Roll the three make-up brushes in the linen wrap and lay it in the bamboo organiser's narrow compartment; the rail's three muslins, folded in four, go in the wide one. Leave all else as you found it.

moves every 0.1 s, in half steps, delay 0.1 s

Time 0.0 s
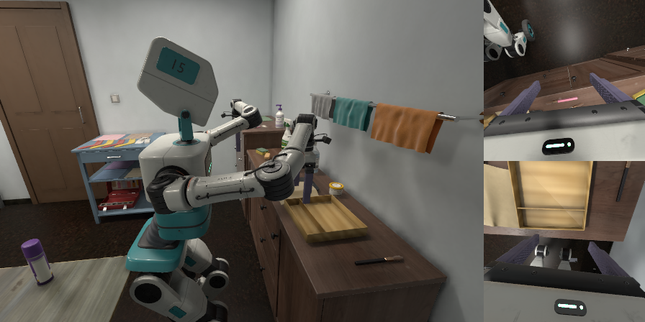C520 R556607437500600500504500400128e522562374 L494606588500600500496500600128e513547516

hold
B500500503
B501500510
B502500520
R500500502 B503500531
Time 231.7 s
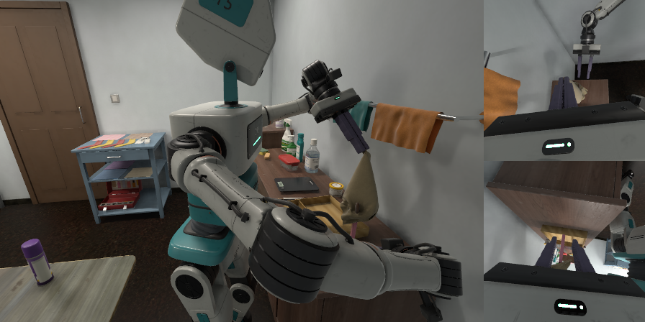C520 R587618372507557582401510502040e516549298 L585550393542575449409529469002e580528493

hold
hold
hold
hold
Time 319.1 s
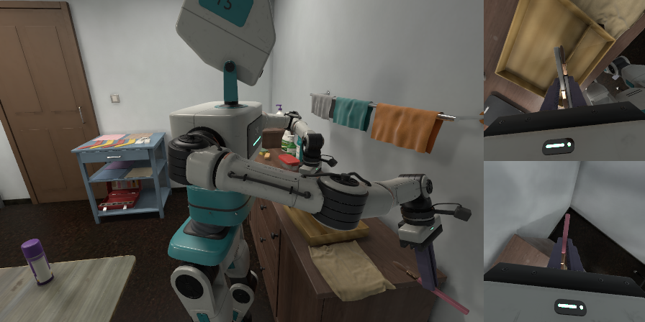C520 R621631351518594473415501448011e544555334 L569628451499600500435499424024e565555526

R477498457508526503500e485508470 L509498437498530498500
R477498455508526505497 L509498437498530498500
R475500455506526505497 L509500439500530500500
R475498457506526503497 L509500439500528500500e531500437
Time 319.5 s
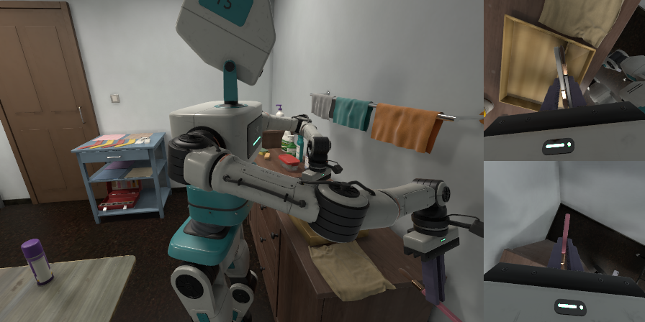C520 R615631342510596475406501466011e541556327 L571627437499600500419500441024e574557512

R472498459508526503497 L507500434498528500500e527498437
R472500459508524503497 L508500430498528500500e524502432
R478500465506520503497 L508502428498524500500e520504428
R483500474504516502500 L508506424498522500500
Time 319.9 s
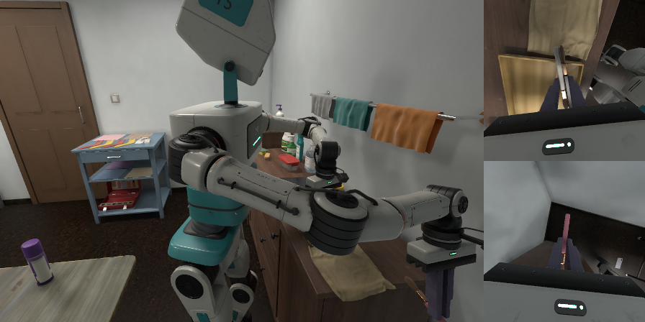C520 R610631333505598479401501484011e537556320 L573628421499600500409499459024e579557496

R489500487502508502500 L507510422498522500500
R496500496 L507514422500520498500
L507518422498520498500
L507522422498522500500
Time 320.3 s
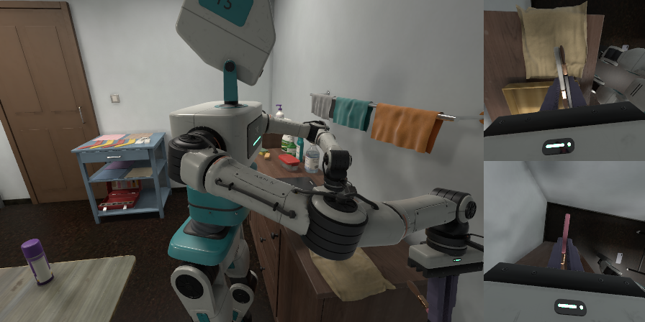C520 R608631331503598480401500487011e536556319 L574631404499600500403499475024e581559478

L506530428498520500500
L507540434498516498500
L506540450498512498500
L503534470
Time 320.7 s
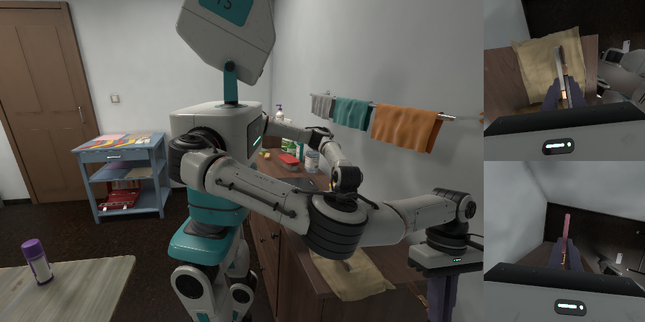C520 R608631331503598480401500487011e536556319 L575639390499600501401499488024e579563464

L504522486
hold
hold
R500500500500500500497
R500500500500500500497
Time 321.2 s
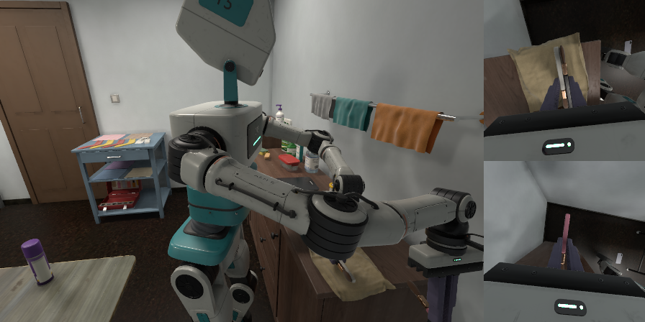C520 R608631331503598480401500487011e536556319 L576642388500600500401500488024e578564463

R500500500500500500497
R500500500500500500497
R500500500500500500497
R500500500500500500497
R500500500500500500497
R500500500500500500497
R500500500500500500497
R500500500500500500497
R500500500500500500497
R500500500500500500497
R500500500500500500497
R500500500500500500497
R500500500500500500497
R500500500500500500497
R500500500500500500497
R500500500500500500497
R500498500500500500497
R500498500500500500497
R500500500500500500497
R500500500500502500497
R500500500500500500497
R500500500500500500497
hold
R500500500500500500497
R500500500500500500497
R500500500500500500497
R500500500500500500497
R500500500500500500497
R500500500500500500497
R500500500500500500497
R500500500500500500497
R500500500500500500497
R500500500500500500497
R500500500500500500497
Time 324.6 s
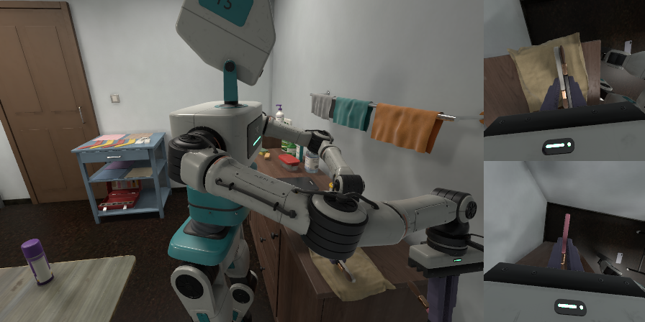C520 R608630331503598480401500487011e536556320 L576642388500600500401500488024e578564463

R500500500500500500497
R500500500500500500497
R500500500500500500497
R500500500500500500497
R500498500500500500497
R500498502500500500497
R500500500500500500497 L500502500
R500500500500500500497 L500508500
R500500500500500500497 L498514498
R500500500500500500497 L498518498
R500500500500500500497 L500518498
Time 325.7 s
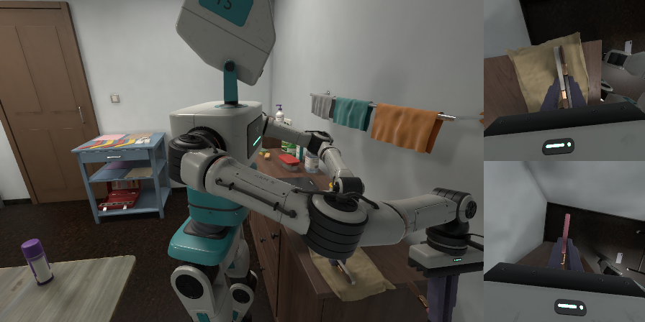C520 R608630331503598480401500487011e536556320 L576644388500600500401500488024e578565462

R500500500500500500497 L502514498
R500500500500500500497 L500508498500500500510
R500500500500500500497
R500500500500500500497
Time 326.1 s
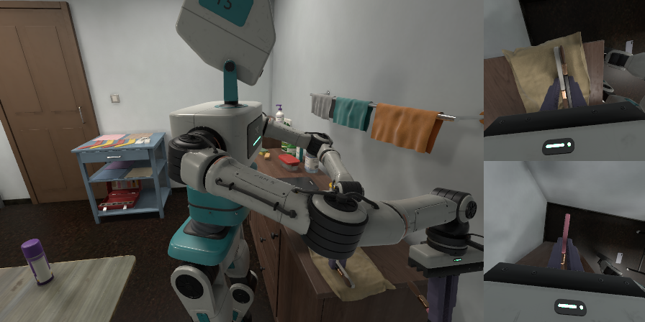C520 R608631331503598480401500487011e536556320 L576647387500600500401500488024e577566462

R500500500500500500497
R500500500500500500497
R500500500500500500497
R500500500500500500497
R500500500500500500497
R500500500500500500497
R500500500500500500497
R500500500500500500497
R500500500500500500497
R500500500500500500497
R500500500500500500497
R500500500500500500497
R500500500500500500497 L500494502
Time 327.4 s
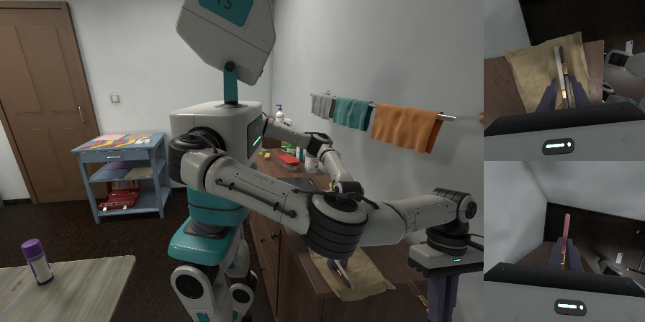C520 R608631331503598480401500487011e536556320 L576646388500600500401500488034e577566462

R500500500500500500497 L500476502
R500498500500500500497 L499458506498500500500
R500498500500500500497 L498446518496500500500
R500500500500500500497 L496448536494500499497
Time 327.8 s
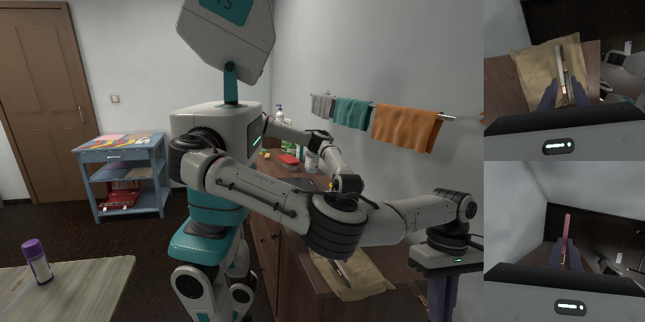C520 R608630331503598480401500487011e536556320 L575638390500600498401500488034e579563465

R500500500500500500497 L494460552490500499500
R500500500500500500497 L491472561490500501500
R500500502500500500497 L491480565492500501500
R497500506498500500497 L492484568494500501500
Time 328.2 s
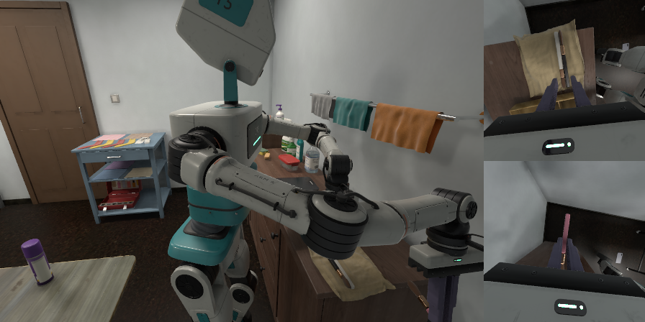C520 R608631331503598480401500487011e536556320 L574631403501600490401500488031e581560484

R490500517496500500497 L492490570494500499500
R480500532496500500497 L490492569492500499500
R473500545494500499497 L490494569494500501500
R468502553492500499497 L490496571496500502497
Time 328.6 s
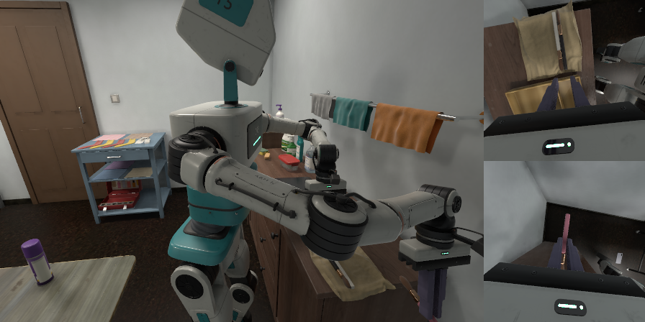C520 R604631338503597476401500487011e536556319 L572629418502599485401500488031e577559503

R468502555492500499497 L492498572494500499500
R468502555494500499497 L494498572494500499500
R468504553494500499497 L494498570494500499500
R470504553492500501497 L494498570496500500500
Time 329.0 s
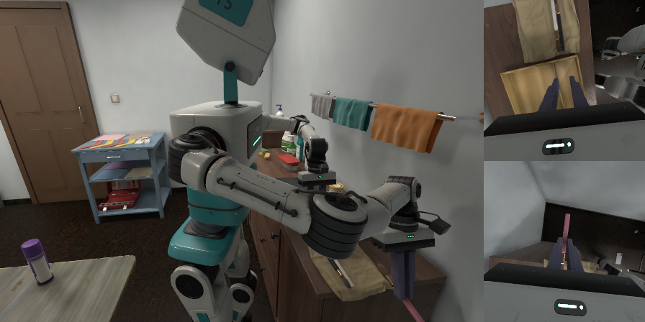C520 R597631350505595471401501487011e537557322 L570628434502598479401500488028e567557523

R470504555492500501497 L494498572496500500500
R470504555492500499500 L495500566494500501500
R470506553494500499497 L497500548
R470508553494500499497 L499500530
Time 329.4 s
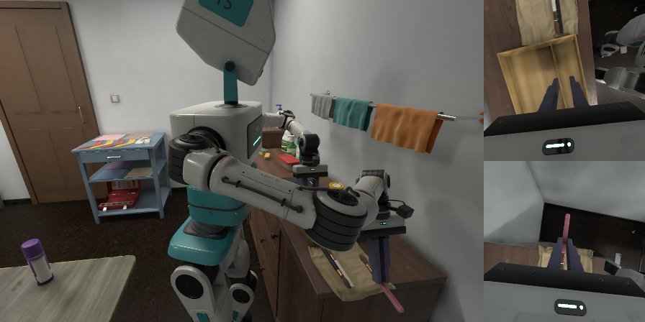C520 R591632362505593465401501487011e540559328 L569628448502597476401499488028e554553537

R470510553494500499497 L498500514500500500500
R470512553494500501497
R470514555494500501497e517506546
R472516553492500499500e519492548
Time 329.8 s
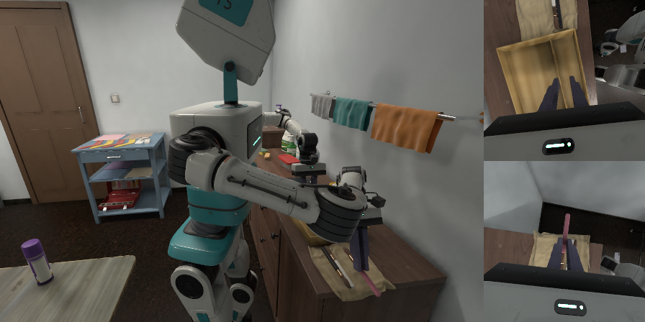C520 R584635374505592460401500487011e544561337 L569628450502597476401499488028e552553539

R472516553492500499497
R472516549494500499497e513500548
R480512536496500500497e510494535 Le500496498
R490506521e506492521
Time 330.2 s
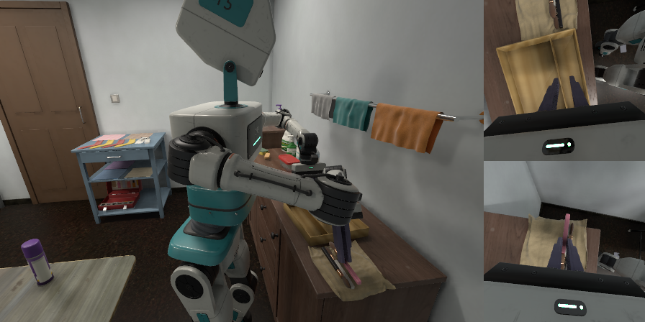C520 R578638384506589455401500487011e547560347 L569628450502597476401499488028e552552539

R495504509e503496510
hold
hold
R500504500
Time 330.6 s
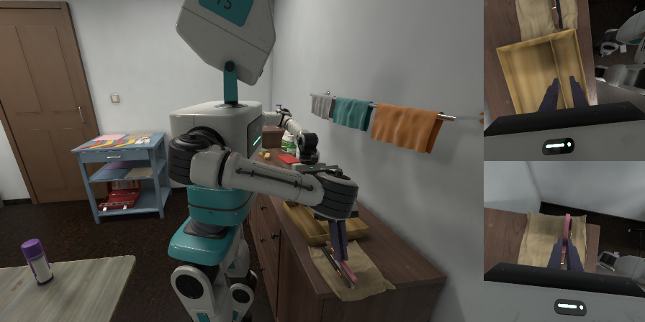C520 R578639386506589455401500487011e547559348 L569628450502597476401499488028e552552539

R500508500
R500512500
R498514500
R498512500
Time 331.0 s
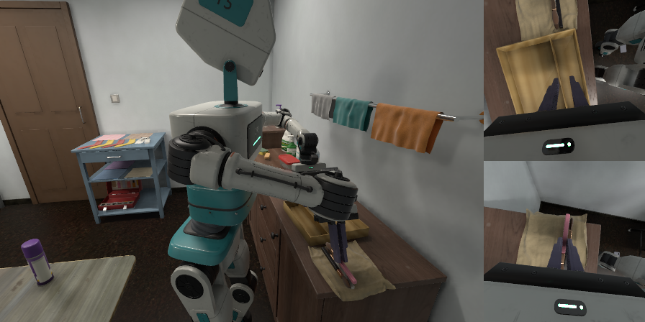C520 R578641386506589455401500487011e547560348 L569628450502597476401499488028e552552539

R500508500500500500511
hold
hold
hold
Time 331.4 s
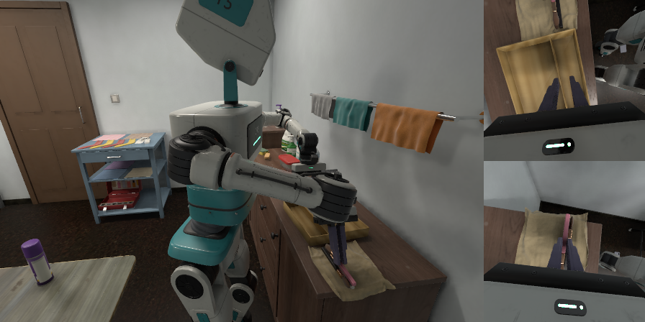C520 R578642386506589455401500487022e547561349 L569628450502597476401499488028e552552539

hold
hold
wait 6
R500486502502500500500
R500470504506500501500
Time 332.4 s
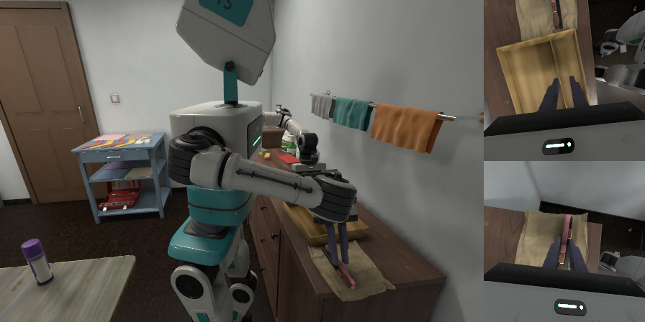C520 R577642386506589455401500487022e547560348 L569628450502597476401499488028e552552539

R498466502512500501500
R498470496518500502500
R497480490520500502500
R494488483520500504503
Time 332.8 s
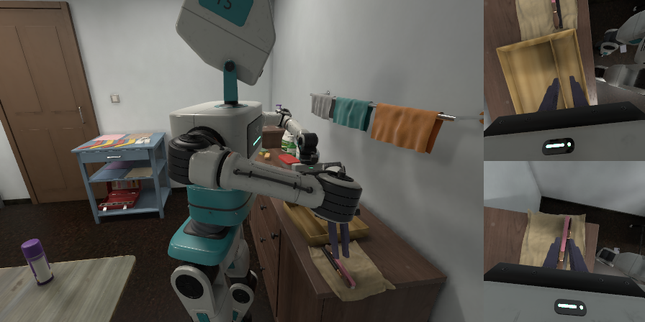C520 R577635385505594465401501487022e545557339 L569628450502597476401499488028e552552539

R492492477522500504500
R491494473522500502500
R489496471520502502500
R489496473520502504500 L500500498
